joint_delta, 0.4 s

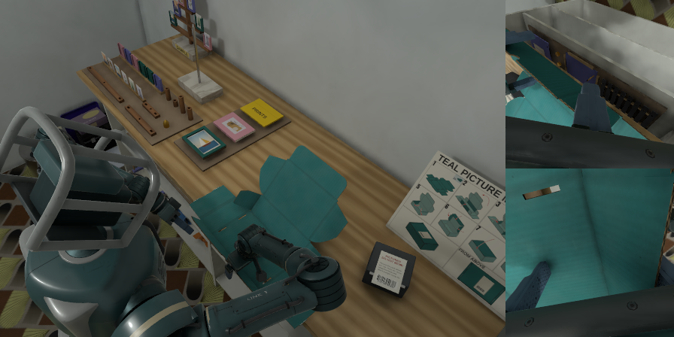R joints 98 22 -126 111 83 -44 0, 377 -38 865, 3 22 -98, -100 3 -3, 107. L joints 24 78 -64 139 46 -30 66, 308 157 893, 36 -60 -71, 15 79 -59, 0. Torso joints 430. Base. Camera 11 -520 1941, 44 53 -73, 77 -64 0

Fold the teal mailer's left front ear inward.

R485499506460543497444460 L518502499482549506461500 T499 B500500500
